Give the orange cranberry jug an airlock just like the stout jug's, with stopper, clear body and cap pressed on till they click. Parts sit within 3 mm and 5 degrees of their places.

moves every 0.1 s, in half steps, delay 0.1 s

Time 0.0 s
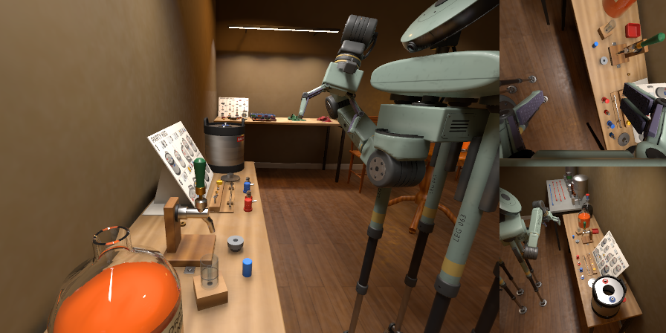C518 R553522406470593478406475521120e594512493

hold
R500496500
R500482500e500482500
R500466500e500464500
R500452500e500452500
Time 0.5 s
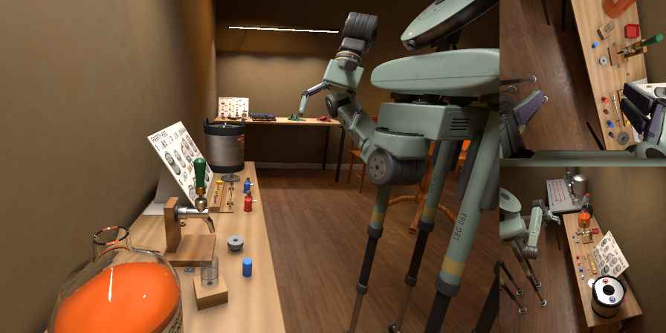C518 R553520406470593478406475521120e594511493

R500446500e499450498
R500446500e499450498
R500454500e500454500
R500456500e500456500
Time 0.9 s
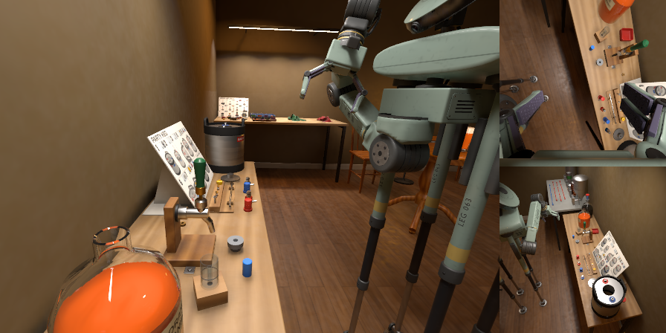C518 R553508406470593478406475521120e594500493

R500462500e501460502
R500476500e502470504
hold
hold
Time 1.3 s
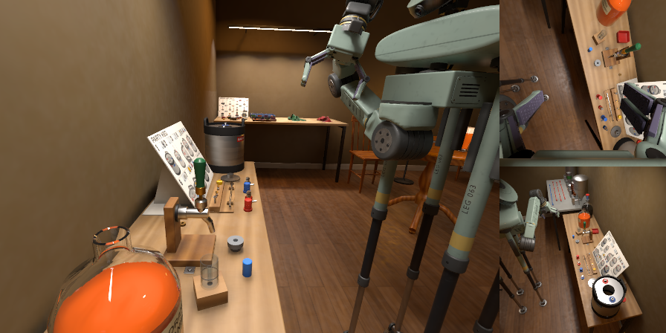C518 R554502406470593478406475521120e594492493

hold
hold
hold
Re489504501
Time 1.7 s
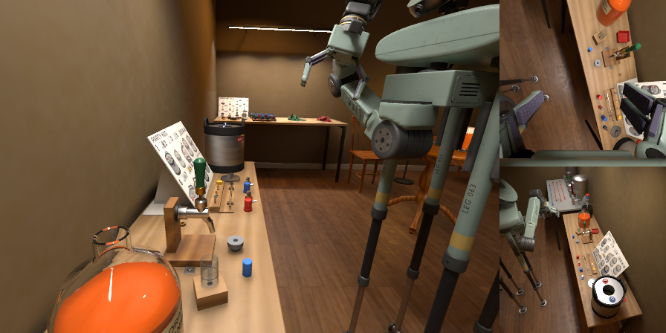C518 R553502406470593478406475521120e594492493

Re464514500
Re445524497
Re436526493
Re444522491
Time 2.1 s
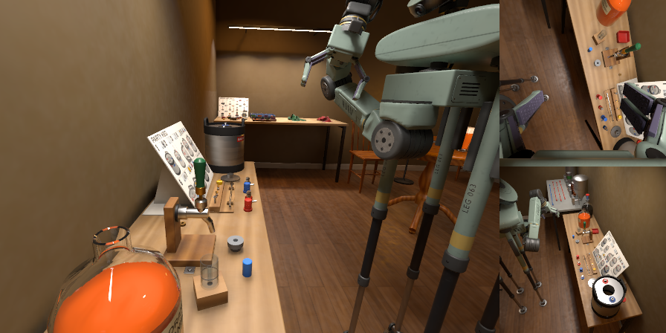C518 R553502406470593478406475521120e587495493

hold
hold
hold
B501502500
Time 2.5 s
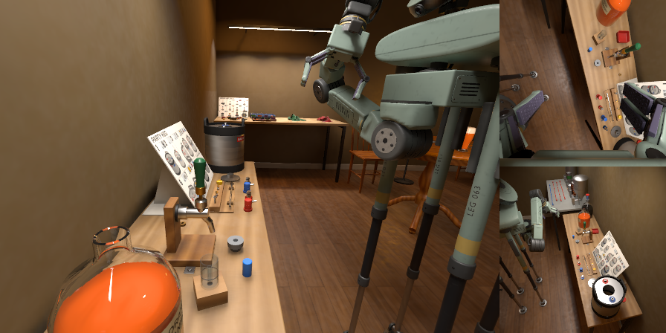C518 R553502406470593478406475522120e580498492

B504508500
B508516500
B513525500
B516532500
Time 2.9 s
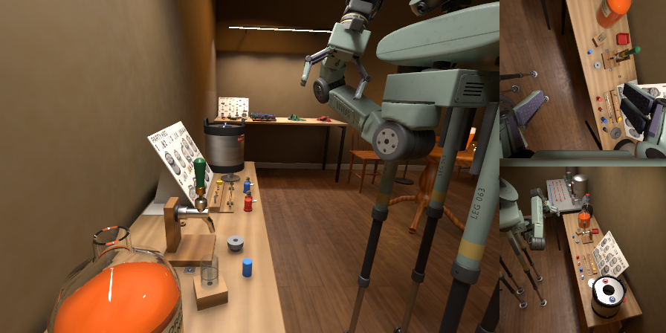C518 R552502401470593478406475522120e580498489

B518536500
B518536501
B517534501
B515529500
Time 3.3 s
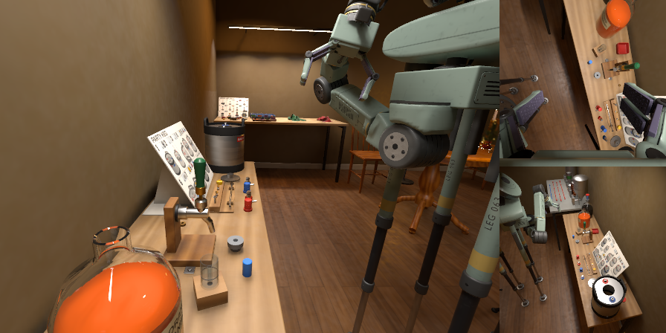C518 R549502384470593478406475521120e576497473

B511521500
B506512500
hold
hold
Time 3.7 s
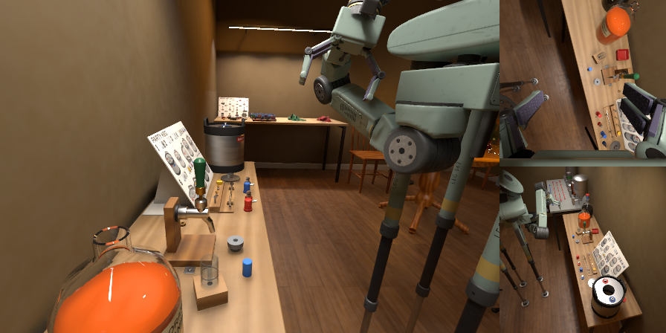C518 R546502375470593478406475521120e573497462

hold
hold
hold
hold
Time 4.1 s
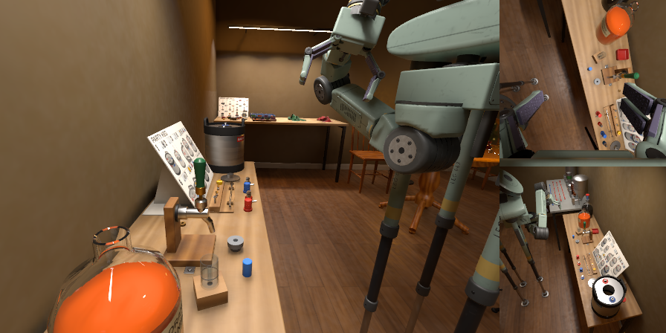C518 R547502376470593478406475521120e573497462

R487520509499506498460e533502512
R470544520496512497460e548518523
R457570526495520498460e536540527
R452584525494526496460e522550525
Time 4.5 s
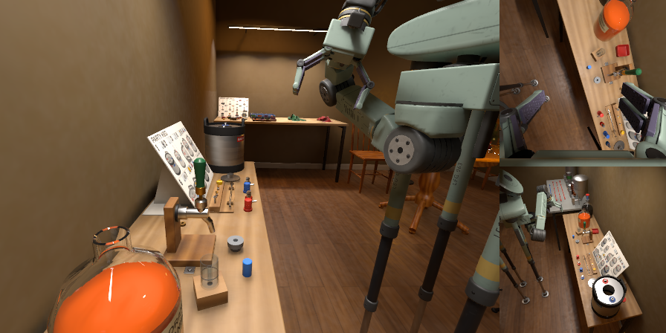C518 R542508379470593478407476527114e579499465

R447594520493530495460
R449594519491530496460
R449594519492532497500
R448594517492534497500
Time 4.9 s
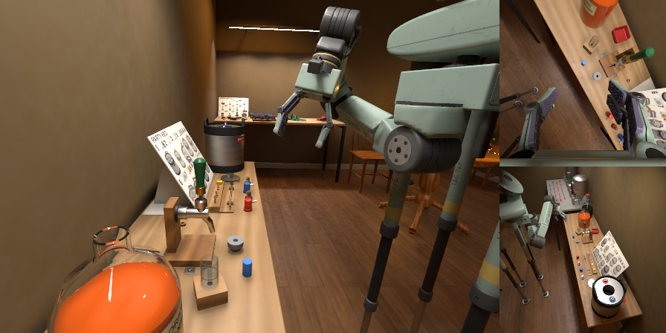C518 R531528383469593480414482548079e582510469

R450594517491536496500
R452596516491536496500
R451598514491536496500
R450598512491536496500
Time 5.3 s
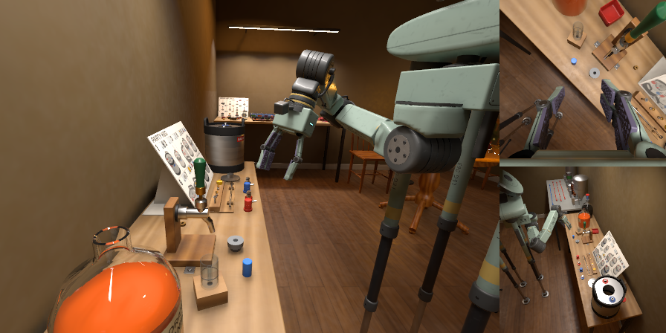C518 R521549386468593482429489569062e584518471

R452598511491534496500
R453598508492532497500
R454600506494530496500
R456596502494528496500
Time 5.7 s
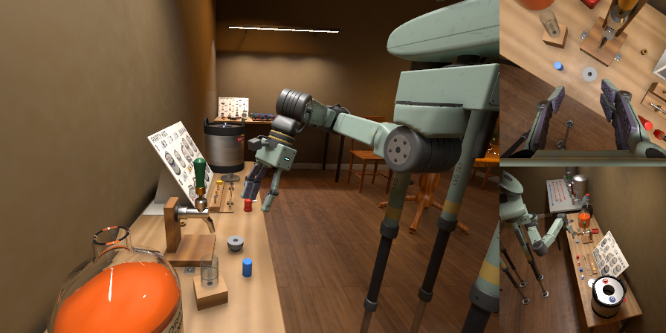C518 R510570388468593484447496585062e582526472

R463582499495522498500
R471566497497514499500
R485536497500508500500
R495512498
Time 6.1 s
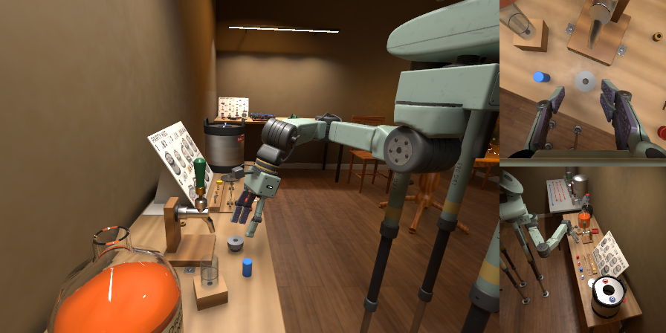C518 R503587388468594485459500591062e576534471

hold
R500500500
hold
hold
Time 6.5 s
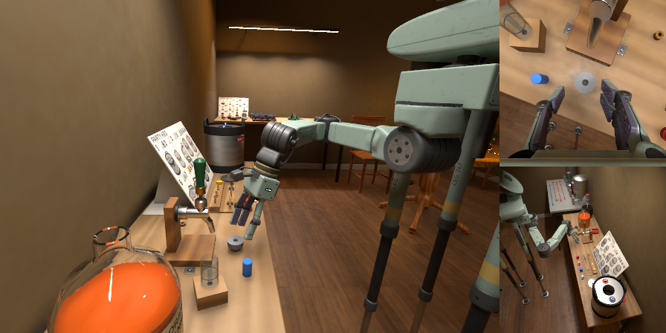C518 R503587388467593486460500592062e575534470

hold
R488520499
R478542500498500501500
R477550498
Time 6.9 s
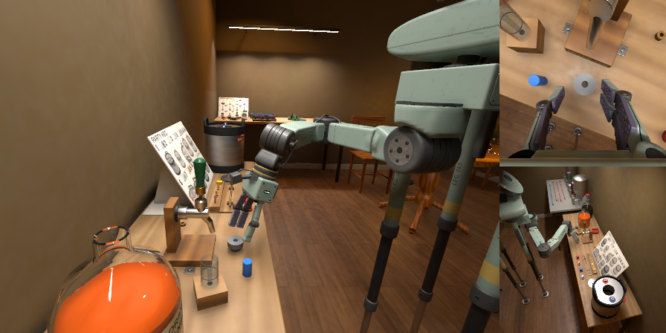C518 R501590388467593486460500592062e575535470

R482544496
R491526496
R497508499
hold
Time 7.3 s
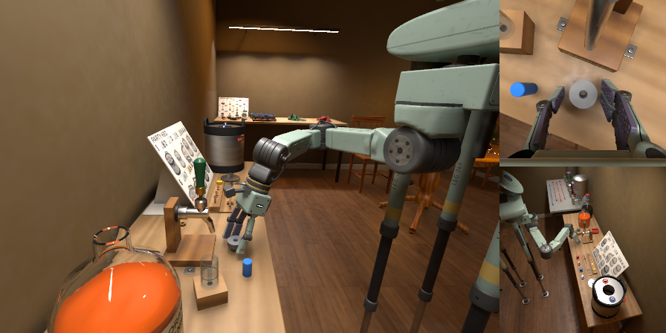C518 R498598387467593485460500592062e572540469

R500500500
R500500500500500500468
hold
hold
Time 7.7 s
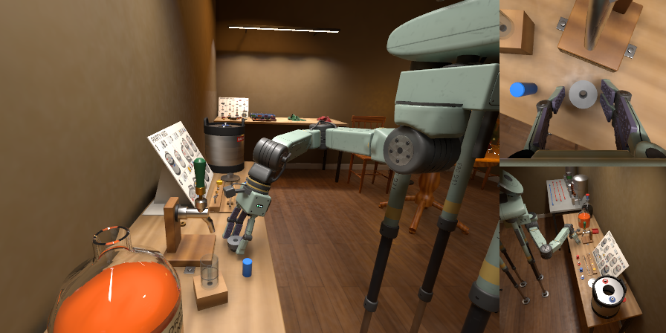C518 R498598387467593485460500592059e572540469

hold
hold
hold
hold
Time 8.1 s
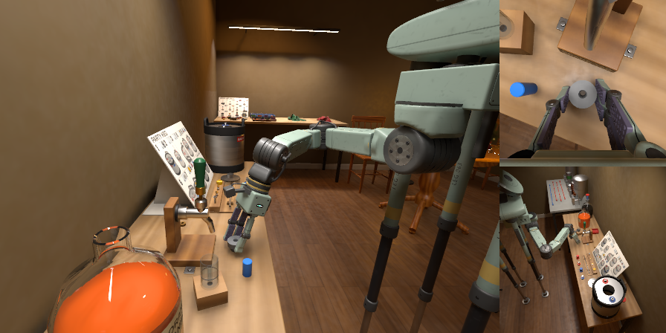C518 R498598387467593485460500592042e573540469

hold
hold
hold
R502496499
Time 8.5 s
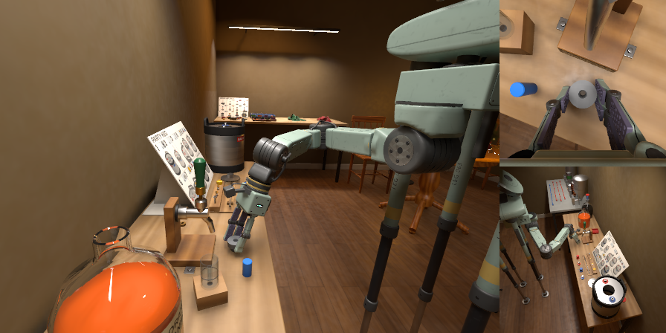C518 R498598387467593485460500592041e573540469

R512472496
R524444490
R530420476
R527408457
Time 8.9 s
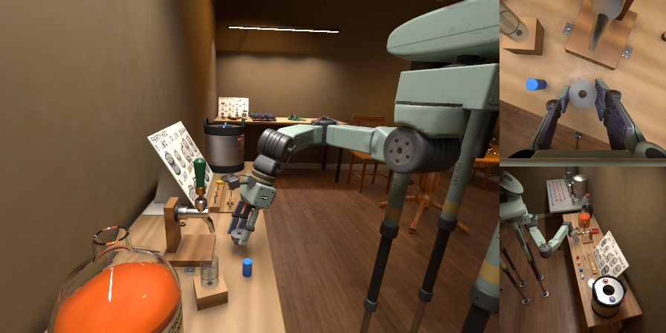C518 R502590386467593485460500592041e573537469

R516406443
R502410434e432448467
R488416428e418452454
R481418422e418442445
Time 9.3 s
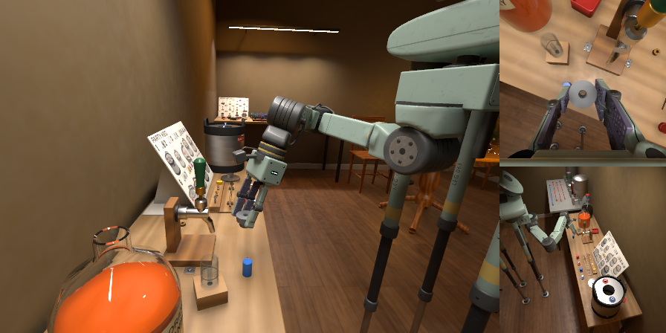C518 R504570374467593486460500592041e564526465

R472422420e421438437
R467428418e424446431
R462432416e429450426
R460436417e437454425
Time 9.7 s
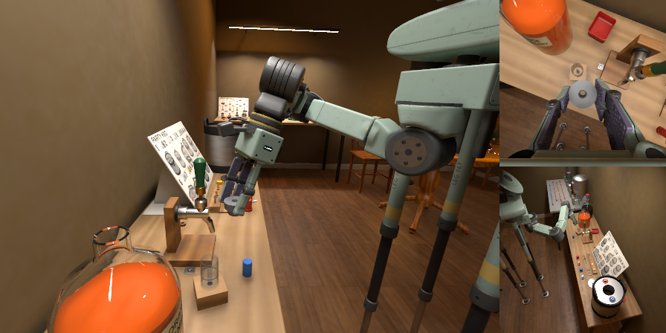C518 R498553356467593486460500592041e546513452

R458440418
R455442417
R449446414
R445450414
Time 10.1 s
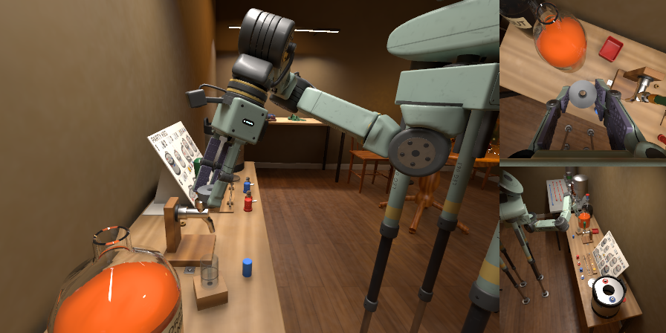C518 R489541338468593485460500592041e534503435

R440458414
R438466417
R443486433
R450502451
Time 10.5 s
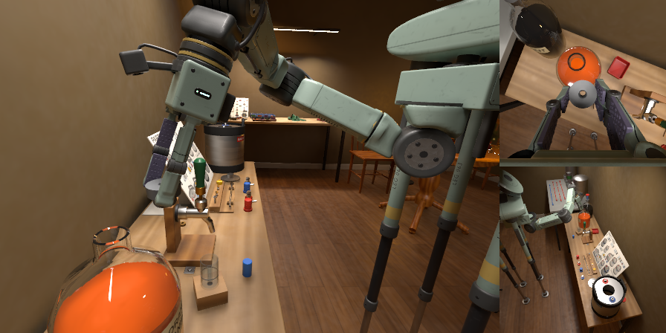C518 R476532320468594486460500592041e525497414

R469510475
hold
R496502502
hold
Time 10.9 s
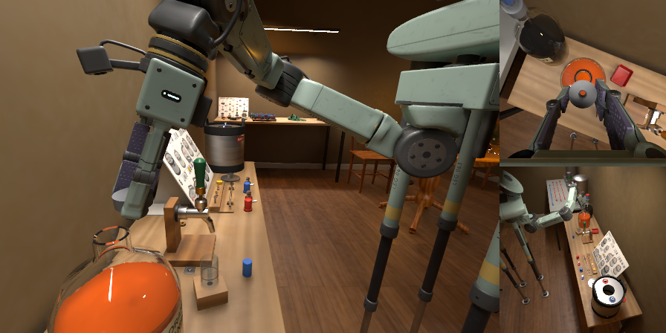C518 R471533315467593485460500592041e522498406

R500502500500502500500
hold
hold
hold
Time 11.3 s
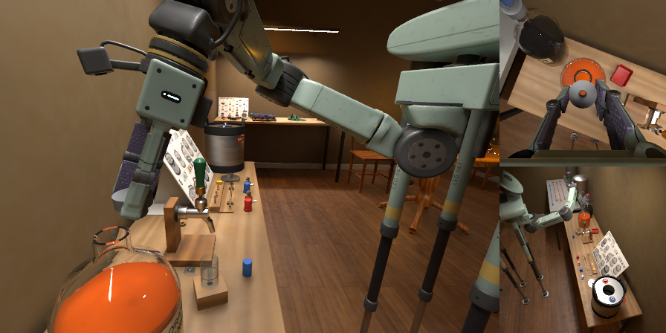C518 R471533315467593485461500592041e522498406

R481506494
R466512486
R468512485
R479508490
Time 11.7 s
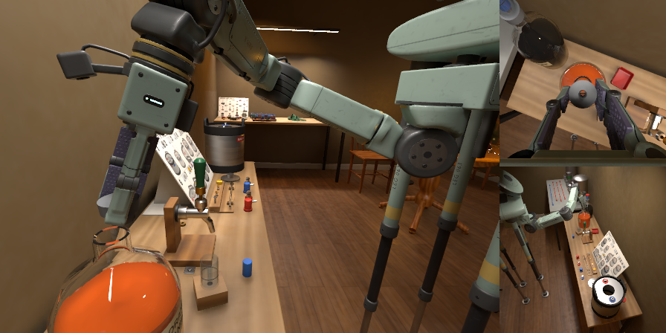C518 R467535313467593486461501592041e521499404

R489510497
R495520498
R500526500
R500528500
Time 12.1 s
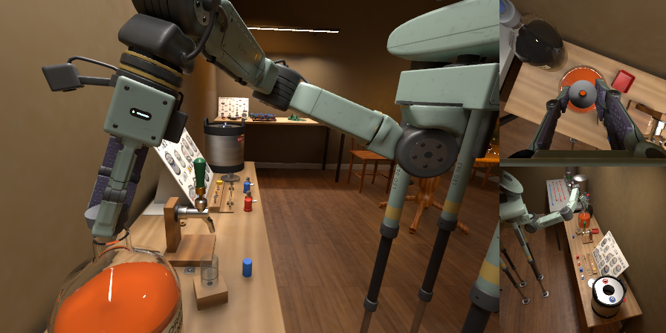C518 R464538312467593485461500592041e520500402

R500526500
R497522499
R497520499
R495526498
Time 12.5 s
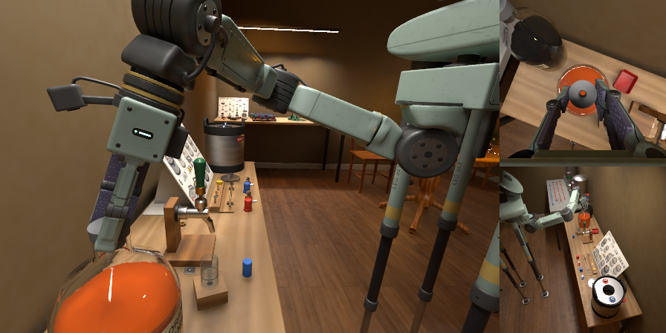C518 R464542312466593485461501592041e520502403

R495526498
hold
R495526498
hold
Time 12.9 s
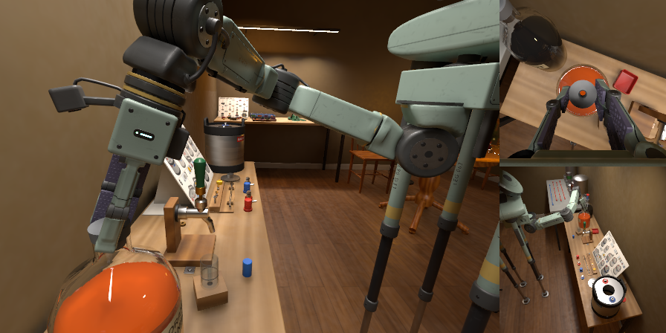C518 R464542312466593485461500592041e520503403

R495524498
R496518497
R497512499
R498504501
